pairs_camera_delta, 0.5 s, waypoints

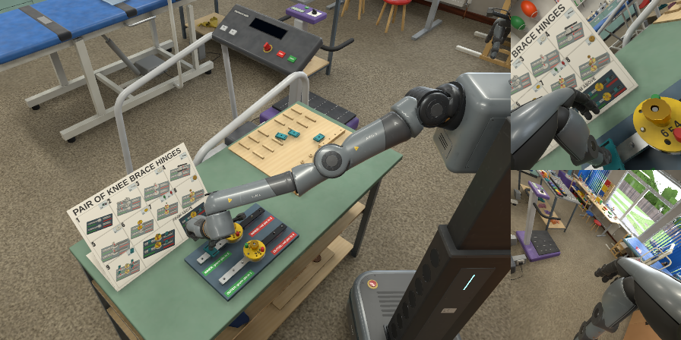R 827 -428 1402, 0 72 69, 33 -65 68, 96, tips 17 -13 122, 29 106 123, 6 107 125, -18 107 121. L -172 225 1320, -6 68 73, 72 54 -44, 64, tips 14 -5 124, 27 -86 125, 6 -86 125, -13 -40 66. Base. Camera 1142, 0 -72 -70

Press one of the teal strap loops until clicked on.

R: position x=-7 y=-1 z=-2 rotation rx=+0.0 ry=+0.3 rz=-0.3 | L: position x=+12 y=-28 z=+52 rotation rx=-2.3 ry=+7.6 rz=-0.8 grip=-8 thumb thumb_x=+5 thumb_y=-9 thumb_z=+0 index index_x=+0 index_y=+0 index_z=+0 middle middle_x=+0 middle_y=+0 middle_z=+0 ring ring_x=+0 ring_y=+0 ring_z=-1 | base forward=+0 left=+0 turn_left=+0.1
